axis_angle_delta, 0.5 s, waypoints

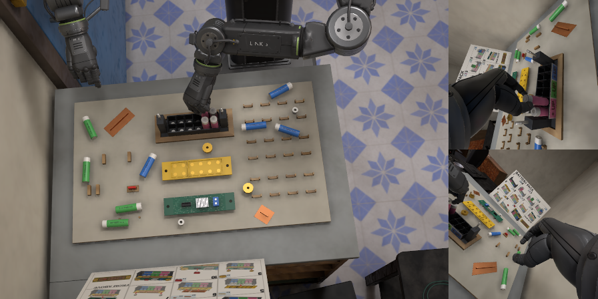R 364 -420 211, 24 4 -97, 96 15 25, 14, tips 13 21 105, 13 58 105, 5 37 63, -8 34 55, -18 33 50. L 415 -187 103, 21 18 -96, -71 71 -2, 7, tips 14 -25 105, 13 -51 106, 6 -38 53, -8 -36 47, -18 -35 43. Base. Camera 960 -101 1364, -32 -3 -95, 7 100 -6

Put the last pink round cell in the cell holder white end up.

right position: 0.0 0.0 0.0; gripper: 1.3; thumb: 0.0 0.0 0.0; index: 0.0 0.0 0.0; middle: 0.0 0.0 -0.1; ring: 0.0 0.0 0.0; little: 0.0 0.0 0.0
left position: 0.0 0.1 -1.3; rotation: -0.99 0.09 -0.10 0.5; gripper: 0.0; thumb: 0.1 -1.0 -0.3; index: 0.1 0.9 -0.3; middle: 0.0 0.0 0.0; ring: 0.0 0.1 0.0; little: 0.0 0.0 0.0
base: 0.0 0.0 0.0
